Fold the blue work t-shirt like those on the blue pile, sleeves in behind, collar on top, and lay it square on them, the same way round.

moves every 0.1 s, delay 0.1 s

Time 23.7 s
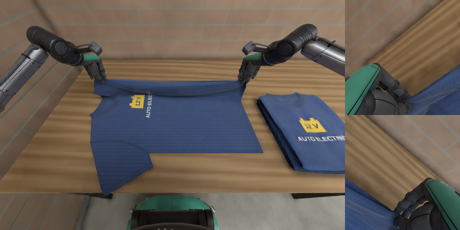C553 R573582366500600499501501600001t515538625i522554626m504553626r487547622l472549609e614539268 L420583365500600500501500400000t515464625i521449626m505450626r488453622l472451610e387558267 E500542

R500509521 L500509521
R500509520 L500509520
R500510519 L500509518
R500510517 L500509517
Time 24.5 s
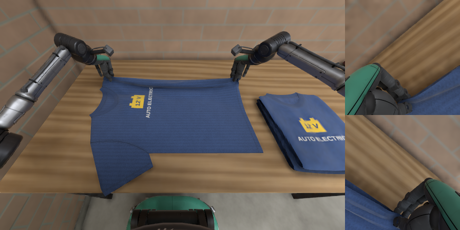C553 R573592383500600498501502600001t515538625i522554626m504553626r487547622l472549609e602544280 L421593382500600499500499400000t515464625i521449626m505450626r488453622l472451610e399560279 E500542

R500509511 L500509511
R500509510 L500509510
R500509509 L500509509
R501507508 L500507508
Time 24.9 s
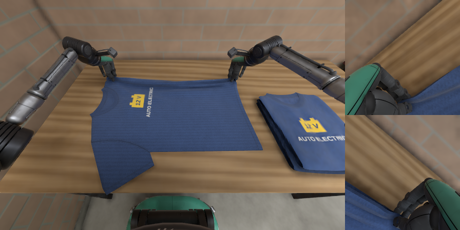C553 R573596387500600499501501600001t515538625i522554626m504553626r487547622l472549609e599546283 L420596386500600499500499400000t515464625i521449626m505450627r488453622l472451610e402560282 E500542

R500504505 L500504505
hold
hold
hold
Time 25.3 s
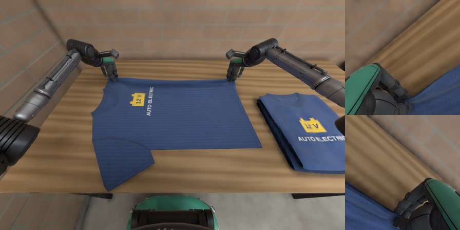C553 R573598389500600499501501600001t515538625i522554626m504553626r487547622l472549609e597546285 L420599389500600499500499400000t515464625i521449626m505450627r488453622l472451610e404560283 E500542

hold
hold
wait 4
R500501504 L500502503
R500503507 L500505507
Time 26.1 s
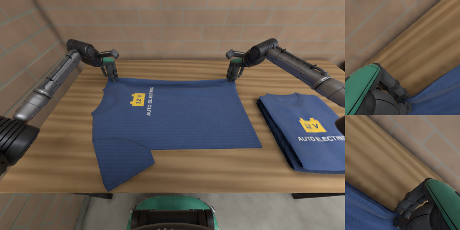C553 R573598390500600499501501600001t515538625i522554626m504553626r487547622l472549609e596547285 L420599389500600500500500400000t515464625i521449626m505450627r488453622l472451610e404560283 E500542

R500504510501500500500 L501507511
R500505512 L500508512
R500504511 L500507511
R499503508 L500505509
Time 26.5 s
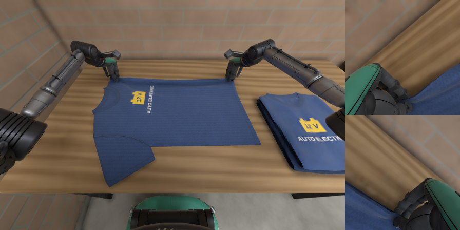C553 R573600394500600500501500600001t515538625i522554626m504553626r487547622l472549609e592547288 L420602393500600499500499400000t515464625i521449626m505450627r488453622l472451610e409558287 E500542

R500502504501500500500 L500503505
hold
hold
hold
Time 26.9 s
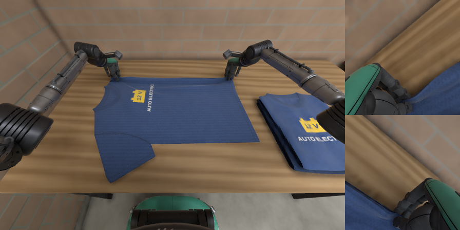C553 R573601396500600500500500600001t515538625i522554626m504553626r487547622l472549609e591547289 L420603395500600499500499400000t515464625i521449626m505450627r488453622l472451610e411558288 E500542

R500500500
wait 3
R500499501t505539478 L500500501t505458477m500513492
Rt503528486i498486493m500496496r499507501l498507502 L500500502t503470486i498514494m499504496r499492501l498493501
R500499502t501499498i499511501m500512500r499521502l496519503 L500499502t501499497i500490500m499489498r499479502l497481502
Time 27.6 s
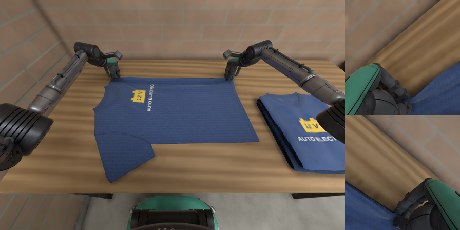C553 R573601396500600500501500600001t515538625i522554626m504553626r487547622l472549609e590547289 L420603396500600500500500400000t515464625i521449626m505450626r488453622l472451610e411558289 E500542

R500500502t500475500i499525500m500525500r498536501l499532501 L500499502t500523500i500471500m499469501r499466500l499468500
R500499502t500468501i499529499m500528500r501526500l502526500 Lt500532501i500472500m500473500r500473500l501473499
R500499502t499471501i500523498m500519499r502512498l502517498 L500499501t499530501i500478499r501486498
Rt499488500i500510499m500509499r502506498l502509498 L500499502t500512499i500489498m500491498r501492499l502491498
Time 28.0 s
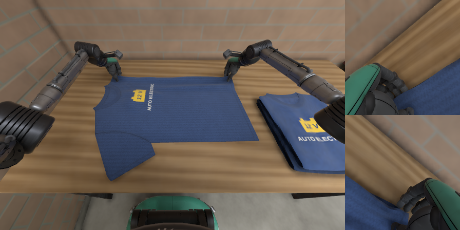C553 R573601397500600500501500600049t516515625i521580626m504580626r486580623l471580611e589547290 L420603396500600500500500400048t515485625i521422627m504422626r487420623l471419610e412557289 E500542

R499499501i500502500 L500499502t500502499i500496499
R500499502t500501500i500499500 L500499502
R500499502 Lt500499500m500499500
R500499502 L500499501
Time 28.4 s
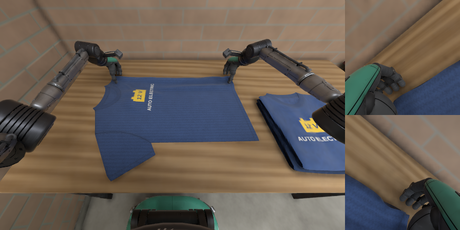C553 R573601398500600500500500600061t515509625i521585626m504584625r488584622l472587610e588547291 L420603397500600500500500400060t515491624i521416625m504416625r487415622l472413609e413556290 E500542

L500499501
R500499502 L500499502
L500499502
R500499502 L500499502
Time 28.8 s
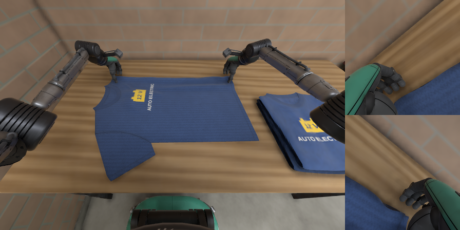C553 R573601399500600500501500600060t515509624i521584625m504584625r488584622l472587610e587547291 L420603398500600500500500400060t515491624i521416625m504416625r487415622l472413609e414556291 E500542

hold
hold
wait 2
R500500500
R500495499 L500495499
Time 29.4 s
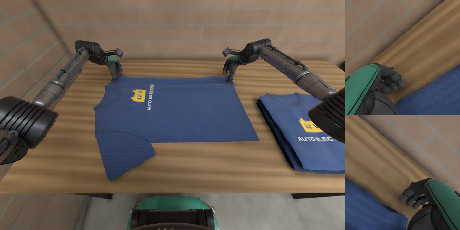C553 R573600399500600500501500600060t515509624i521584625m504584625r488584622l472587610e587547291 L420603399500600500500500400060t515491624i521416625m504416625r487415622l472413609e414555291 E500542

R500485497e507491499 L500486498
R500478495 L500480495
R500479492 L500480492
R500485487 L500485487
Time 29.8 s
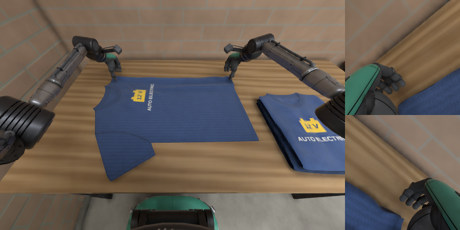C553 R573595398500600501501499600060t515509624i521584625m504584625r488584622l472587610e589544291 L420598398500600500500500400060t515491624i521416625m504416625r487415622l472413609e412555290 E500542

R500489483 L499489482e480504487
R500493476 L500492475e475506482
R501494470 L500492468
R501495464 L501494462
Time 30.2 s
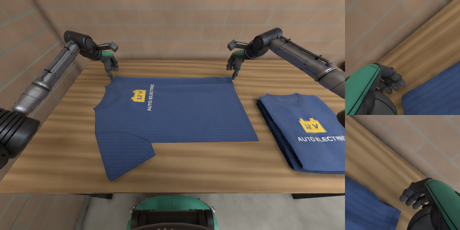C553 R573590391500600501501499600060t515509624i521584625m504584625r488584622l472587610e597543285 L420593390500600500500500400060t515491624i521416625m504416625r487415622l472413609e404557285 E500542

R500495460 L500494458
R500497458 L500496456
R501498459 L500498457499500499500
R501499461 L500500459
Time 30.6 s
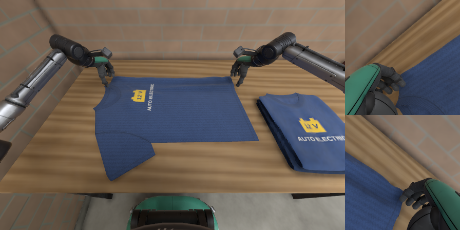C553 R573589372501600501501499600060t515509624i521584625m504584625r488584622l472587610e612542270 L421590371499600500500500400060t515491624i521416625m504416625r487415622l472413609e389560268 E500542

R500501462 L499501461
R500503464 L499503462
R501505465 L500505464500500499500
R501507467 L500506466e481485472
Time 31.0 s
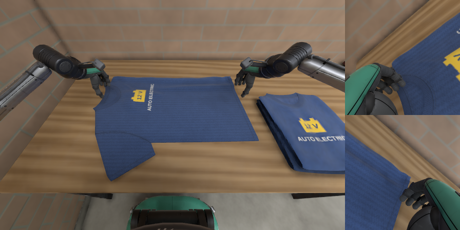C553 R573589358500600501501499600060t515509624i521584625m504585625r488584622l472587610e618540261 L421591356499600500500500400060t515491624i521416625m504416625r487415622l472413609e382559258 E500542

R501508468 L499508467e483481474
R500508470 L499509470e485480476
R500508473 L499509473
R500509476 L499509475
